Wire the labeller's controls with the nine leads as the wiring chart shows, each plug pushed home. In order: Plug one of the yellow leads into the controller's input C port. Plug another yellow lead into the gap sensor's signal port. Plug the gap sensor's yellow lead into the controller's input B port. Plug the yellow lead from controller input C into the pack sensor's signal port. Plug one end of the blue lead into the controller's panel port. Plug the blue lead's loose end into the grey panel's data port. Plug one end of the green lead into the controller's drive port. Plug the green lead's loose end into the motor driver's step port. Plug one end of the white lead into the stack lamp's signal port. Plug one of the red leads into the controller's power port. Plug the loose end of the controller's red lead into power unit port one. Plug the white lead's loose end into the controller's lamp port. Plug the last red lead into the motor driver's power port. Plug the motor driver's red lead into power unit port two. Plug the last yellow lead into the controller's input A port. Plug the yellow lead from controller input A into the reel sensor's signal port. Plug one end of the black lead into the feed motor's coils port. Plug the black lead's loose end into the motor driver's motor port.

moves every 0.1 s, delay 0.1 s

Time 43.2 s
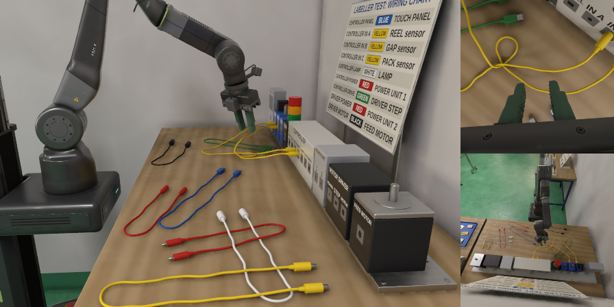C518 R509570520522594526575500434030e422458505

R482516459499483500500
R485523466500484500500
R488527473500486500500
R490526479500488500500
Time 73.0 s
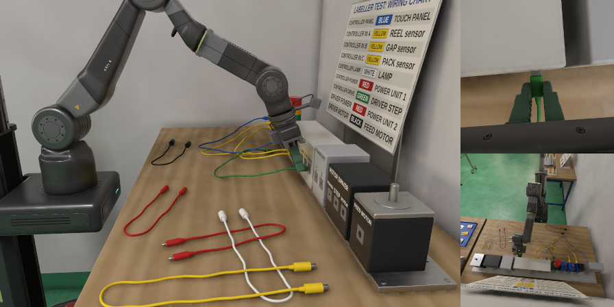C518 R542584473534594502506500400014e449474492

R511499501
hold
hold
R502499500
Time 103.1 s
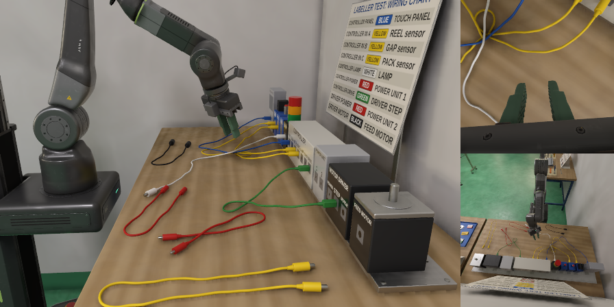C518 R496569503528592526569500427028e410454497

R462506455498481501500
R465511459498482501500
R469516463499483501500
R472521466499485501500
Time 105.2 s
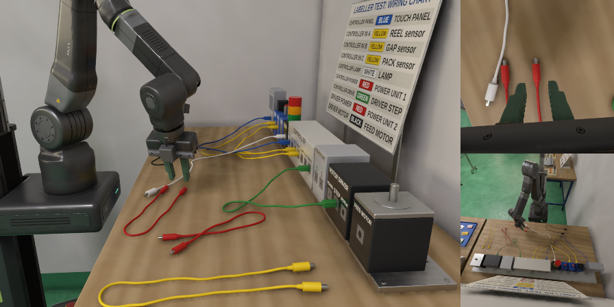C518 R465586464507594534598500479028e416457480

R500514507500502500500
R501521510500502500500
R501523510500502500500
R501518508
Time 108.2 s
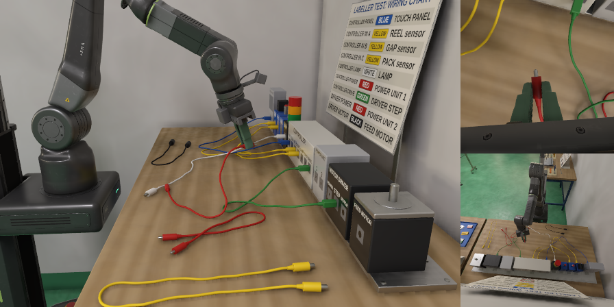C518 R508570478530594514540500408011e422458492

R544519508500519499500
R535524505500513499500
R525524502500507499500
R517520501500503500500
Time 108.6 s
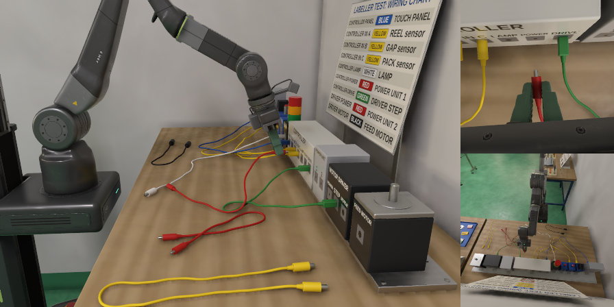C518 R531577483533594503509500400011e439466496

R510513500
R505506500
R501502500
hold
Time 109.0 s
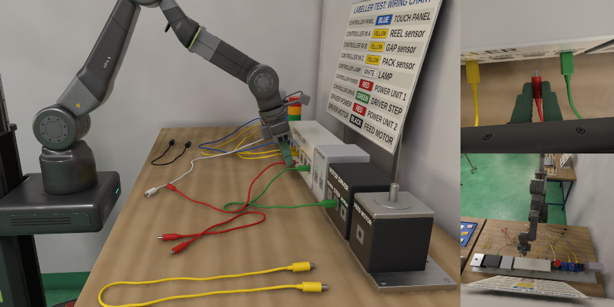C518 R536583483533594502506500400011e445471496

hold
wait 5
R502499500
R505499500
R507499501
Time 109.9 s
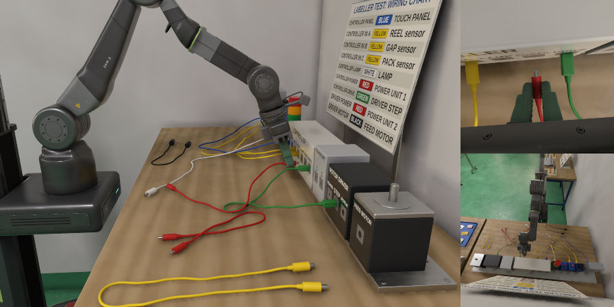C518 R537584483533594502506500400011e446471496

R509499501
R509499501
R508499500
R508499500
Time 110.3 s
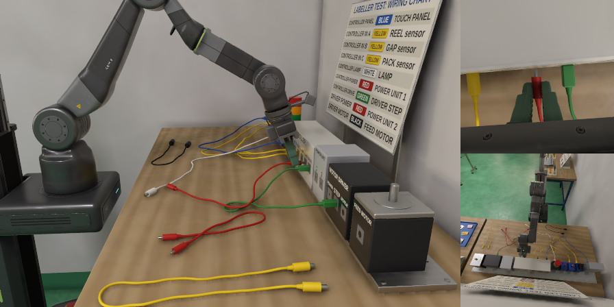C518 R541584483533594502506500400011e448473497

R509499500
R510499500500501498500
R511499500
hold
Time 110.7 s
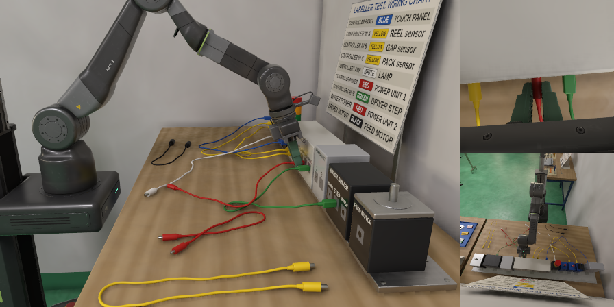C518 R543584484532595502506500400011e450474497

hold
R502498500
R498498499
R497498499
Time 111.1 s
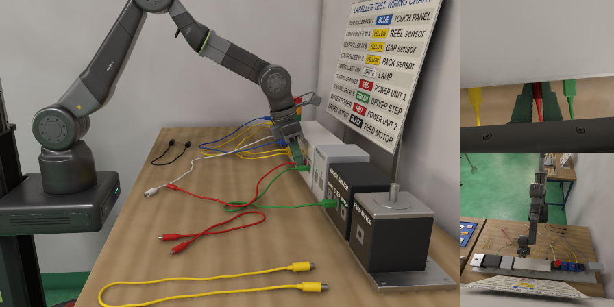C518 R543584484532595502505500400011e450474497

hold
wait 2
R499499500
hold
hold
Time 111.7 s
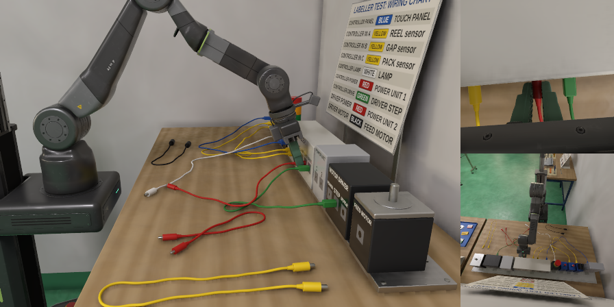C518 R543584484534594502506500400011e450474497

hold
R498499500500500500512
hold
hold
hold
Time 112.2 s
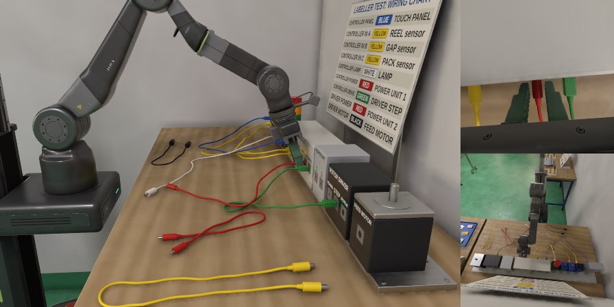C518 R543584484534594502506500400023e449474497

R499497500
R498493500
R496487499500499500500
R492480499500497500500
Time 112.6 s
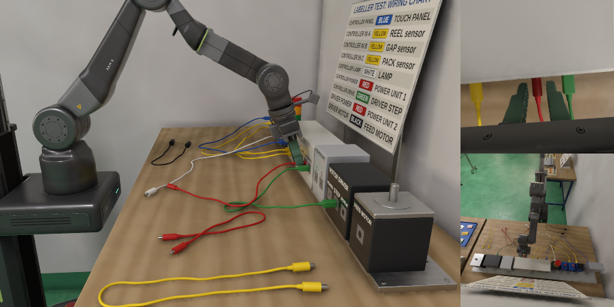C518 R542582484534594502506500400023e449473497

R486476499500493500500
R477477499500486500500
R469480498500478500505
R461486498500470500500
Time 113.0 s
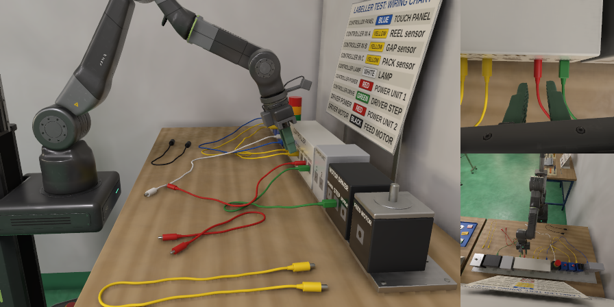C518 R535573483533594507521500402023e441468495

R456492498500465500500
R454496497500463500500
R453498497500462500500
R452499497500462500500
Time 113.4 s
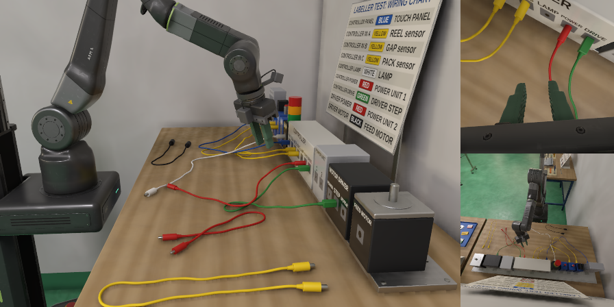C518 R517570481526594522566500425028e430461491

R451499496500462501500
R450500496500461501500
R451500496500461500500
R451502495500462500500
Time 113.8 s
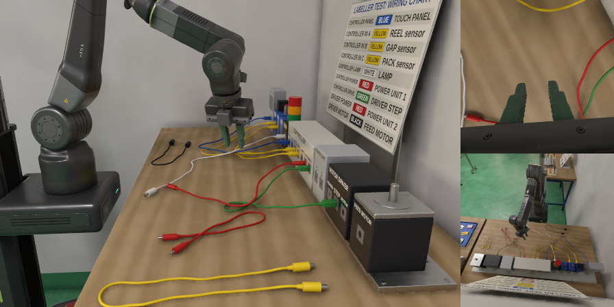C518 R497570479510594533596499472028e423458488

R453505494500462501500
R455510495500462501500
R458516495499462501500
R461523495499462500500
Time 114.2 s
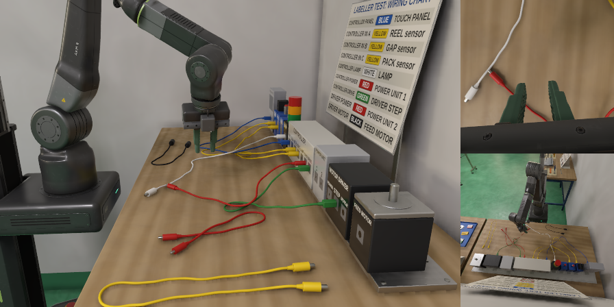C518 R478573477491594533596499527028e419457487

R466526495500464500500
R471525495500469501500
R477521496500475501500
R483514497500483500500
